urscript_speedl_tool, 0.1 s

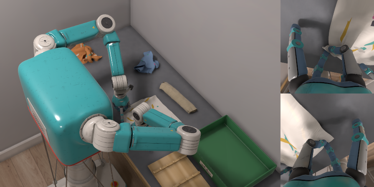R 27 1463 968, -2 100 1, -83 -1 -56, 0, tips 0 -11 122, 79 0 120, 0 -4 121, -80 0 120. L -74 1465 1140, 1 100 -1, 99 -1 13, 0, tips 0 12 121, 83 0 119, 0 1 123, -85 0 118. Base. Camera 1484, 1 76 65, 100 -2 0

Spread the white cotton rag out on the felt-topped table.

speedl(in_tool([-0.001, 0.010, -0.024, 0.00, 0.00, 0.00]), a=5) # right
rq_move(255) # right
set_thumb([0.000, -0.057, 0.048]) # right
set_index([0.098, 0.000, -0.064]) # right
set_middle([0.000, 0.116, 0.091]) # right
set_ring([-0.094, 0.000, -0.065]) # right
speedl(in_tool([0.004, -0.015, -0.019, 0.00, 0.00, 0.00]), a=5) # left
rq_move(255) # left
set_thumb([0.000, 0.000, 0.000]) # left
set_index([0.000, 0.000, 0.000]) # left
set_middle([0.000, 0.000, 0.000]) # left
set_ring([0.000, 0.000, 0.000]) # left
set_base([0.000, 0.000, 0.00])
